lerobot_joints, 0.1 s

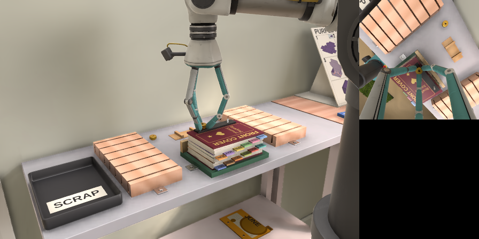R joints 32 33 -56 105 44 -96 122, 491 -149 865, 0 0 -100, 39 -92 0, 15, tips 0 -14 199, 12 7 199, -11 6 200. Torso joints 531. Base. Camera -93 255 1144, 81 -47 -35, -51 -86 -2
{"j1.pos": 31.8, "j2.pos": 32.9, "j3.pos": -56.2, "j4.pos": 105.5, "j5.pos": 44.3, "j6.pos": -95.9, "j7.pos": 122.1, "grip.pos": 8, "thumb_x.pos": 0.0, "thumb_y.pos": -14.2, "thumb_z.pos": 198.8, "index_x.pos": 12.0, "index_y.pos": 6.9, "index_z.pos": 199.3, "middle_x.pos": -11.4, "middle_y.pos": 6.3, "middle_z.pos": 199.6, "t1.pos": 531.5, "forward.pos": 0.0, "left.pos": 0.0, "turn_left.pos": 0.0}

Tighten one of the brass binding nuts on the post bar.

{"j1.pos": 30.3, "j2.pos": 31.8, "j3.pos": -53.9, "j4.pos": 105.3, "j5.pos": 43.0, "j6.pos": -97.2, "j7.pos": 134.2, "grip.pos": 0, "thumb_x.pos": 0.0, "thumb_y.pos": -6.2, "thumb_z.pos": 196.8, "index_x.pos": 1.0, "index_y.pos": 1.9, "index_z.pos": 195.3, "middle_x.pos": -0.4, "middle_y.pos": -0.7, "middle_z.pos": 195.6, "t1.pos": 531.9, "forward.pos": 0.0, "left.pos": 0.0, "turn_left.pos": 0.0}
